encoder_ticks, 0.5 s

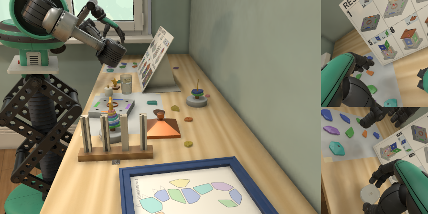R joints 61 4 -85 113 22 -95 71, 317 166 904, 1 0 -100, 90 43 1, 39, tips 15 19 124, 24 72 126, 6 72 125, -10 41 60, -21 40 54. L joints 7 40 10 144 40 -105 27, 377 268 990, -5 0 -100, -100 0 5, 96, tips 15 12 123, 21 -106 124, 4 -106 125, -13 -107 122, -28 -104 102. Torso joints 272. Base. Camera 80 -1322 1268, 32 86 -40, 94 -35 0
2740,2088,1083,3338,2295,964,2859,39,15,19,124,24,72,126,6,72,125,-10,41,60,-21,40,54,2126,2503,2159,3681,2505,857,2355,96,15,12,123,21,-106,124,4,-106,125,-13,-107,122,-28,-104,102,272,0,0,2048

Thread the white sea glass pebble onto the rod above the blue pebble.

2753,2327,1197,3572,2404,932,2801,24,14,25,123,24,69,125,6,69,125,-10,41,59,-21,40,53,2127,2504,2158,3681,2505,856,2356,96,15,12,123,21,-106,124,4,-106,125,-13,-107,122,-28,-104,102,272,0,0,2048
